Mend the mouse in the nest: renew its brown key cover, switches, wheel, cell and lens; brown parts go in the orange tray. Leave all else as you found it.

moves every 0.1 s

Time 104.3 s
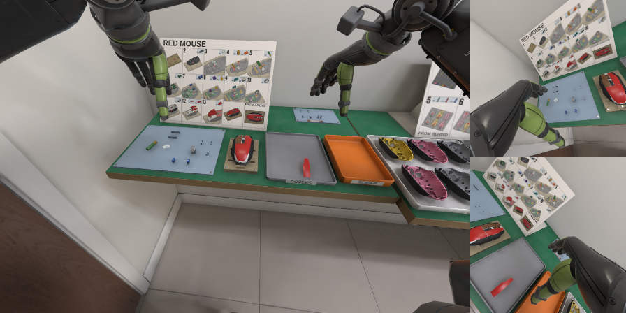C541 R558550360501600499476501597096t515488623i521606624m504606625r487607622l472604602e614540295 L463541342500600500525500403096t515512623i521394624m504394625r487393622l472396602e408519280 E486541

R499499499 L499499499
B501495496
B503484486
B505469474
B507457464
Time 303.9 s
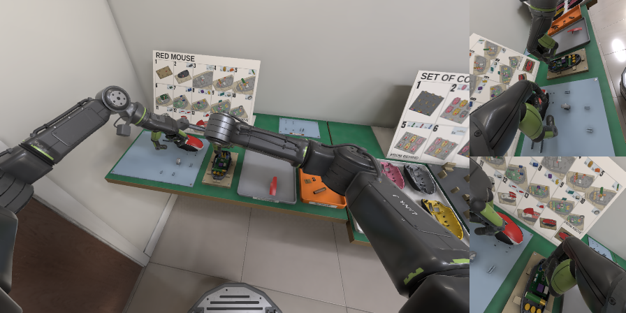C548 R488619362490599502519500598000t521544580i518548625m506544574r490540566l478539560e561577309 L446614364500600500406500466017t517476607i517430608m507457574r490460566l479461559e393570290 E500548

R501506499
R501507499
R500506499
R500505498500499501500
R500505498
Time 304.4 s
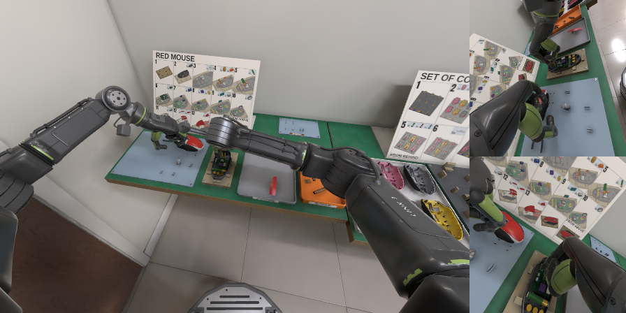C548 R488622362489599502518500598000t521544580i518547624m506544574r490540566l478539560e561579309 L446614364500600501406500466017t517476607i517430608m507457574r490460566l479461559e393571290 E500548

R500507497i499501500
R499509497
R499511496
R499513496
Ri500501501
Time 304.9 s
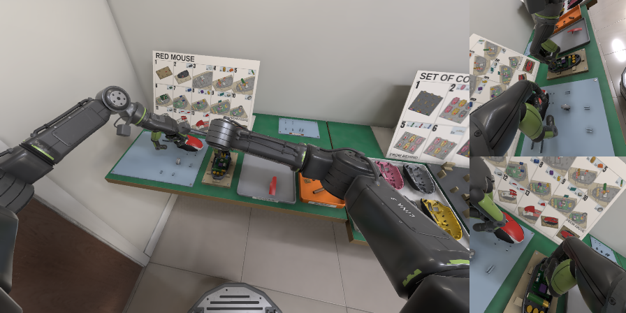C548 R488622363489599504518498598000t521544580i518546624m506544574r490540566l478539560e561580309 L445614364499600501406500466017t517476607i517430608m507457574r490460566l479461559e393571291 E500548

R499512495498500499500
Ri499503501
Ri499503501
Ri499502501
Ri499504501
hold
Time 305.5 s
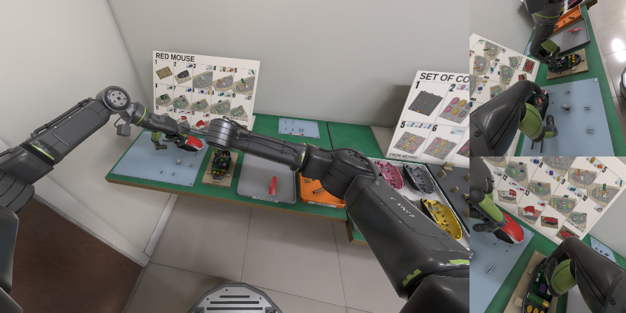C548 R488622363489599504519498598000t521544580i517547624m506544574r490540566l478539560e561580309 L445614364499600501406500466017t517476607i517430608m507457574r490460566l479461559e393571291 E500548

R499512495i499503501 L500499500500499500500
R500507496i499502501e500499500 L501500499500496500500
R500502497 L501501498500493500500
R501496498i499503501 L501501497500488499500
R501489499 L502501496500484499500
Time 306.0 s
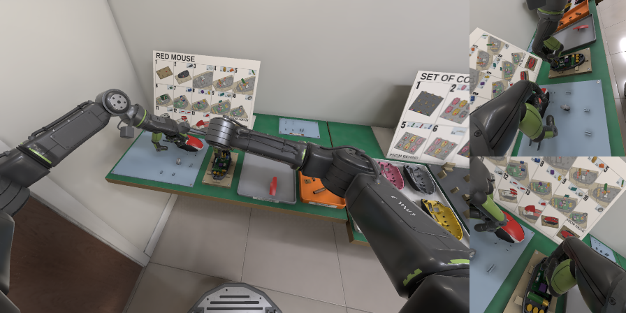C548 R488622362490599502518500598000t521544580i517549625m506544574r490540566l478539560e561578309 L446615364500600500410500457017t517476607i517430608m507457574r490460566l479461559e391571288 E500548

R502484499i500501500 L503501495501482500500
R504484498500498500500i500499500 L503501495501482500500
R510489498500496500500i500498499 L503501495501482500500
R516494498500493500500 L502502496500482500500
R525497496501488500500 L503502496500482499500
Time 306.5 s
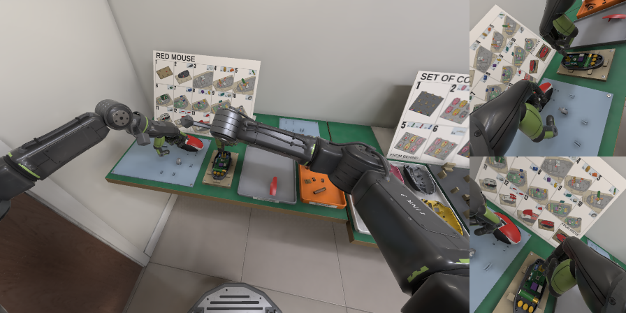C548 R492616362490599501513500599000t521544580i517548624m506544574r490540566l478539560e566576310 L447616362500600501429501429017t517476607i517430608m507457574r490460566l479461559e387571283 E500548

R533498494501483499500i500498500e543497492 L503502496501482499500
R538498493501481498500e547495489 L503502496501482500500
R538498493501481499500e545495486 L503502496500482500500
R537499493501481499500i500501500 L502502496500482499500
R537499494501481499500 L502503496501482499500
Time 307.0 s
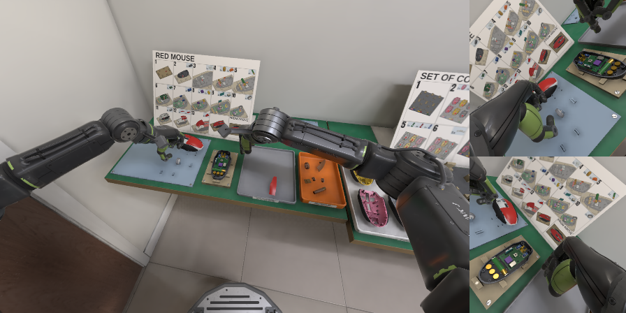C548 R510616359492600500479499598000t521544580i517546624m506544574r490540566l478539560e589574303 L448618360501600502456502410017t517476607i517430608m507457574r490460566l479461559e385572281 E500548

R538499494500481499500 L502505496501482500500e502503501
R538499494500481499500 L503506496500483500500
R538499493501481499500 L503508497500487500500
R537499493501481498500 L502510497501492500500
R537499494501481498500 L501506498501496500500
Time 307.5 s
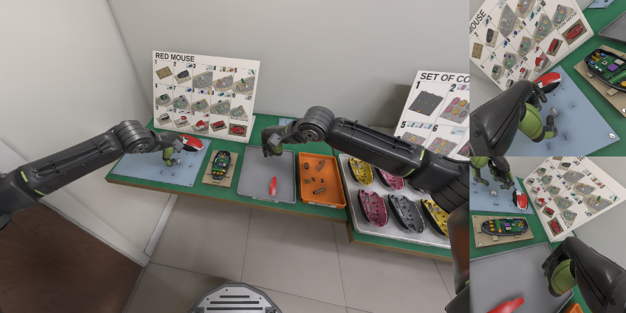C548 R530616355495600498447499585000t521544580i517548624m506544574r490540566l478539560e608571291 L448622359501600504481504402017t517476607i517430608m507457574r490460566l479461559e386575282 E500548

R537499494501481498500
R537499493501481499500
R537499493501481499500
R537499494501481498500
R537499494500481498500
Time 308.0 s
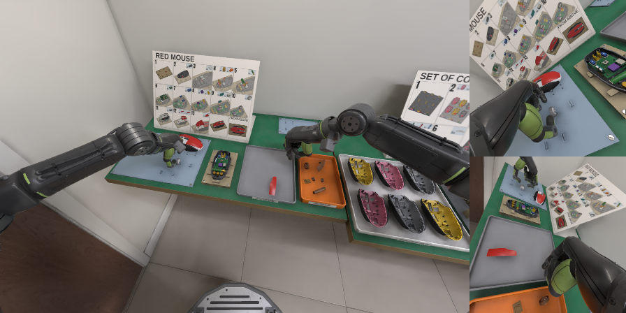C548 R550616352497600498421499561000t521544580i517548624m506544574r490540566l478539560e618568281 L448623359501600504482504402017t517476607i517430608m507457574r490460566l479461559e386575282 E500548

R537499493500481498500
R537500493501481498500e507497491
R535500494501482498500e505496494
R532501494501483498500
R521503496500488499500 L499499499
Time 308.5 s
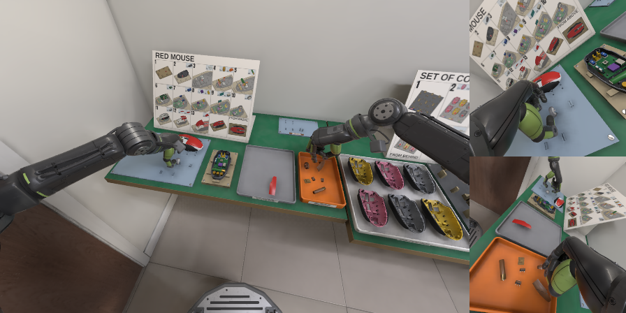C548 R569616349500600499405501532000t521544580i517548624m506544574r490540566l478539560e621566276 L448622359501600504482504402017t517476607i517430608m507457574r490460566l479461559e386575282 E500548

R510506497500494499500
R503509498
R502510499
R501507499
hold
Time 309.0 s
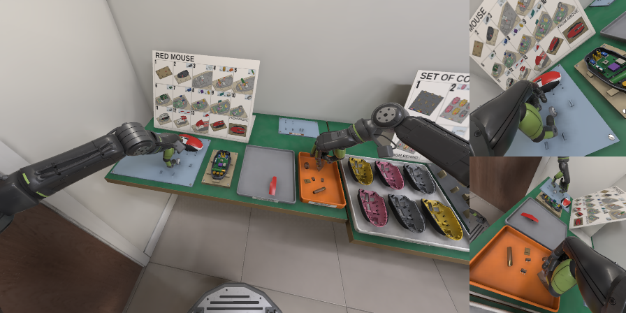C548 R572620349501600499404501527000t521544580i517548624m506544574r490540566l478539560e621568276 L448622359501600504482504402017t517476607i517430608m507457574r490460566l479461559e386575282 E500548

hold
hold
R499499499500499500500
hold
R500499499500500500500
L500499499
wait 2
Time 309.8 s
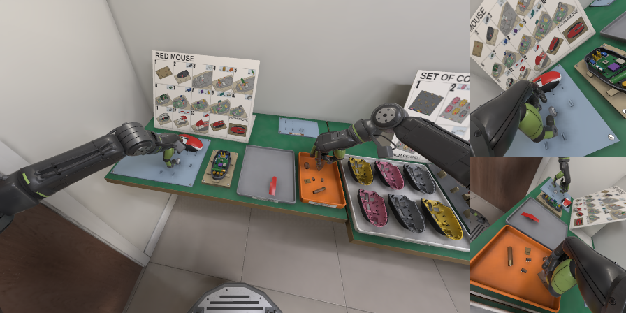C548 R572621349501600499403501526000t521544580i517548624m506544574r490540566l478539560e621568276 L448622359501600504482504402017t517476607i517430608m507457574r490460566l479461559e386575282 E500548

hold
R499498499
R498498500
hold
R499499499
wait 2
L499504499
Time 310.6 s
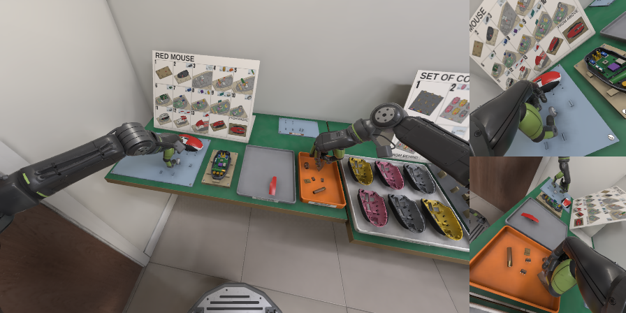C548 R571620349501600499403501526000t521544580i517548624m506544574r490540566l478539560e621568276 L448622359501600504482504402017t517476607i517430608m507457574r490460566l479461559e386575282 E500548

L498508499499500499500
L499509499
L500507499
L500507499
L499506499
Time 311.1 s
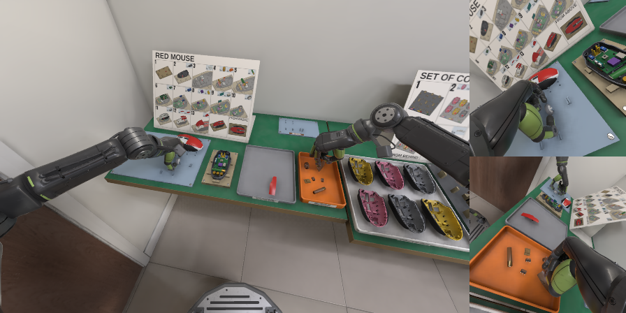C548 R571620349501600499403501526000t521544580i517548624m506544574r490540566l478539560e621568276 L448627359501600503482503402017t517476607i517430608m507457574r490460566l479461559e387577281 E500548

hold
L500501499
hold
L500499499
Lt500495500i500505500
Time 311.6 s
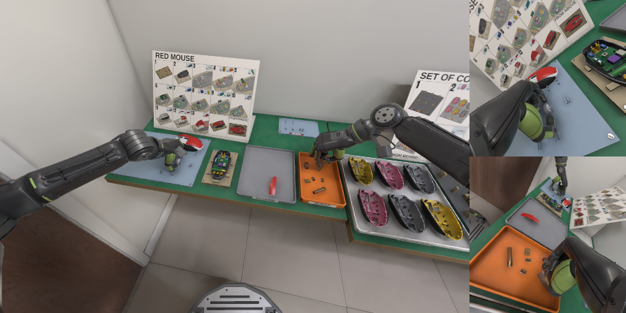C548 R571620349501600499403501526000t521544580i517548624m506544574r490540566l478539560e621568276 L448628359501600503482503402017t517476607i517430608m507457574r490460566l479461559e387577281 E500548

hold
Li500505500
Lt500502499i501505500
Lt500502499i500501499
Lt500499498i500503498m500500499r500500499l500500499
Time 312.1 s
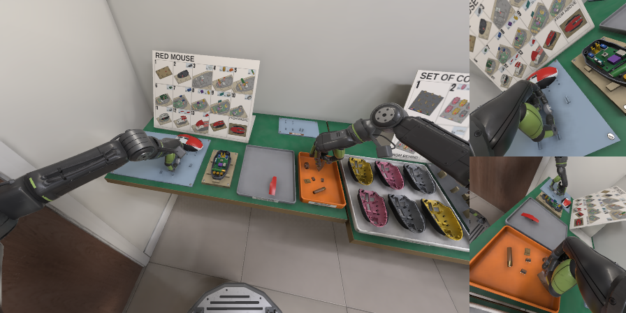C548 R571620349501600499403501526000t521544580i517548624m506544574r490540566l478539560e621568276 L448628359501600503482503402013t517474606i518436608m507457574r490460566l479461559e387577281 E500548

Lt500495498i500504497m500500497r500500497l500500497
Li501504498l501500497
Lt501495499i501505499m500500497r500500497
Li501506499m500500497r500500497l501499498
Lm500500497l500500498
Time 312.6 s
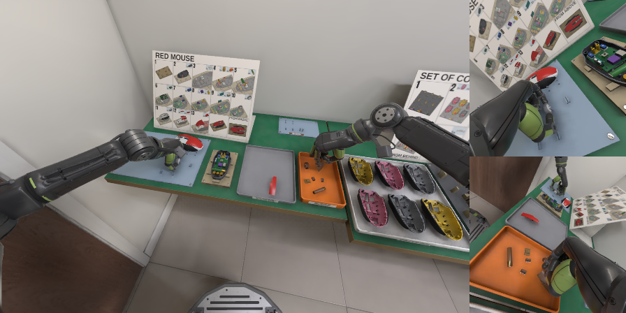C548 R571620349501600499403501526000t521544580i517548624m506544574r490540566l478539560e621568276 L448628359501600503482503402010t518471606i518436608m507456569r490460562l479460556e387577281 E500548

Li501506498m500500497r500500497l500500498
Lm500500497r500499497l500500498
hold
L499494499m500500497r500499497l500499498
L499487499
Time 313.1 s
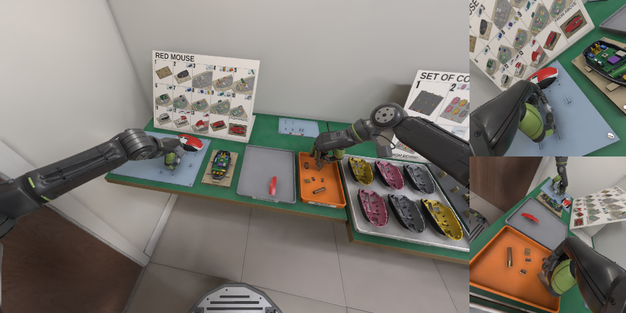C548 R571620349501600499403501526000t521544580i517548624m506544574r490540566l478539560e621568276 L448627359501600503482503402010t518471606i518436608m507456565r490459558l478460553e387577281 E500548

L500476500
L500469500t499496498m500499498r500499499l500499499
L502474499
L503485499
L505491500r499499499e503495506
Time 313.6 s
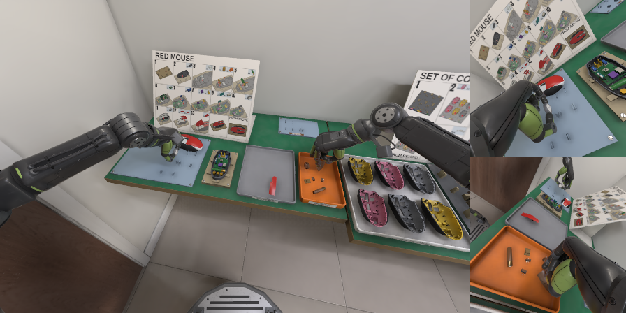C548 R571620349501600499403501526000t521544580i517548624m506544574r490540566l478539560e621568276 L449616359501600503482503402010t517471606i518436608m507455563r490458556l478459551e386573283 E500548

L508492501
L516493501
L524496501
L536497503
L545499505
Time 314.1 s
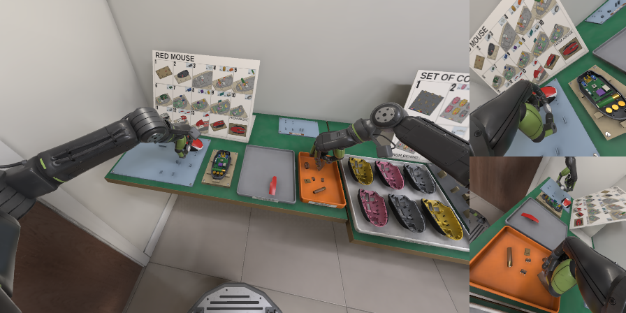C548 R571620349501600499403501526000t521544580i517548624m506544574r490540566l478539560e621568277 L462614361502600503482503402010t517471606i518436608m507455563r489457556l478458551e393573289 E500548

L550499505500500501500
L550499505e539502527
L548499504
L542501503501500500500
L526504501
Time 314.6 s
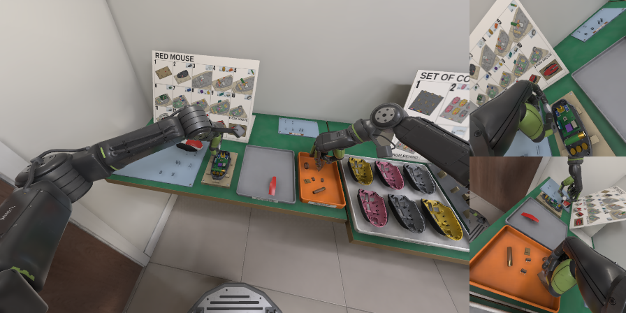C548 R571621349501600499403501526000t521544580i517548624m506544574r490540566l478539560e620568276 L486615364501600503482503402010t517471606i518436608m507455563r489457556l478458551e412576302 E500548

L511506500
L502509500
L500509499
L499505499
L499501499
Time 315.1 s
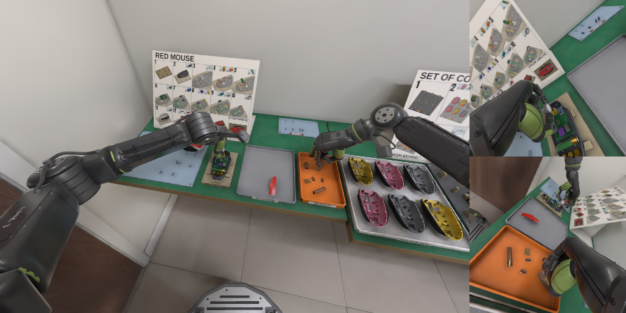C548 R571620349501600499403501526000t521544580i517548624m506544574r490540566l478539560e621568276 L488619364501600503483503402010t517471606i518436608m507455563r489457556l478458551e415578303 E500548

hold
hold
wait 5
L499501499
L499504499
L499505499
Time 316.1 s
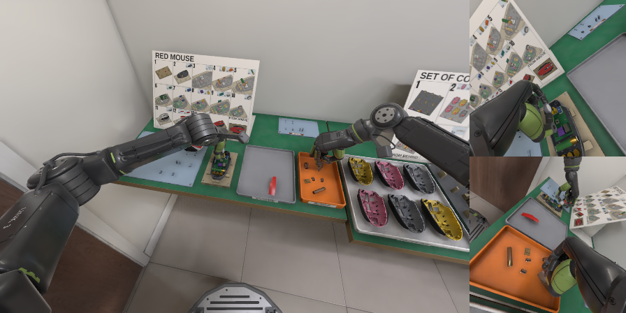C548 R571620349501600499403501526000t521544580i517548624m506544574r490540566l478539560e621568276 L488620364501600503483503402010t517471606i518436608m507455563r489457556l478458551e415579302 E500548

L500504499
L500502499
L499502499
hold
hold
hold
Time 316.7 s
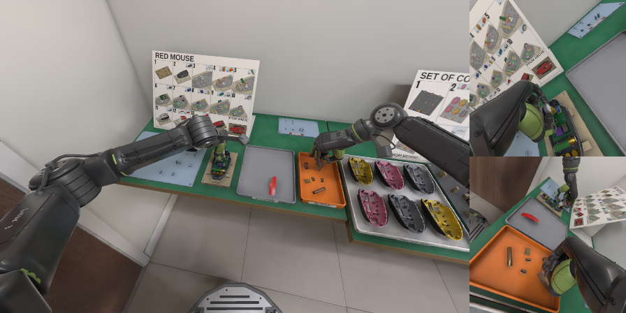C548 R571620349501600499403501526000t521544580i517548624m506544574r490540566l478539560e621568276 L488621364501600503482503402010t517471606i518436608m507455563r489457556l478458551e415580302 E500548

hold
L499502499
L499505499
L499506499
L499503499
L499501499
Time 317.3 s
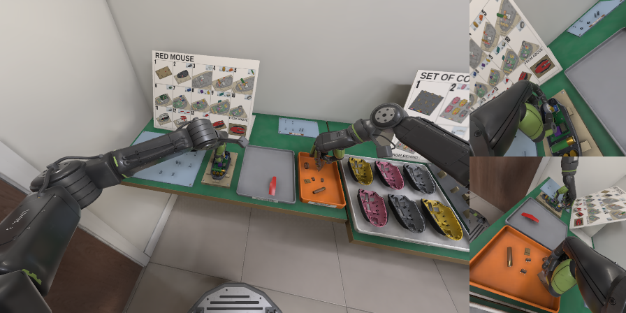C548 R571620349501600499403501526000t521544580i517548624m506544574r490540566l478539560e621568276 L488623364501600503482504402010t517471606i518436608m507455563r489457556l478458551e415581302 E500548

hold
L499500499500499500500
hold
hold
Lt500498499i500505498
Lt500499500i500502500
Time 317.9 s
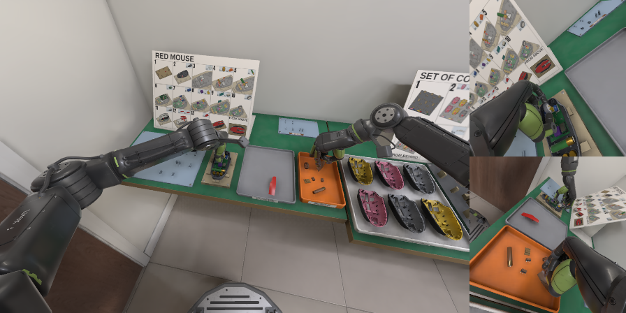C548 R571620349501600499403501526000t521544580i517548624m506544574r490540566l478539560e620568276 L488623364501600504483504401010t517471607i518436608m507455563r489457556l478458551e415581302 E500548

Lt500501500i500499500
L499500499t499503500i500497500
Lt499505501i500495500
hold
Lt500502499
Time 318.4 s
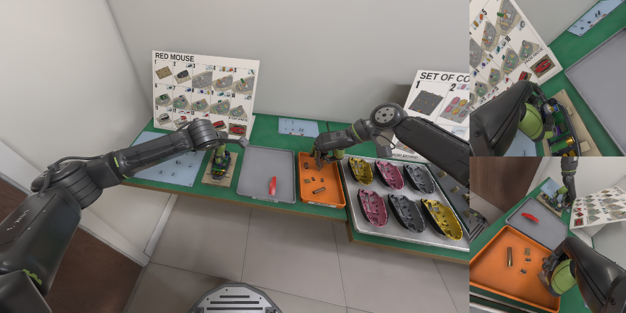C548 R571620349501600499403501526000t521544580i517548624m506544574r490540566l478539560e621568276 L488624364501600504483504401017t517475607i518432607m507455563r489457556l478458551e415581302 E500548

Li499497501
hold
Li499497501
hold
Li500497501
hold
L499499499
L499493499
L498485500
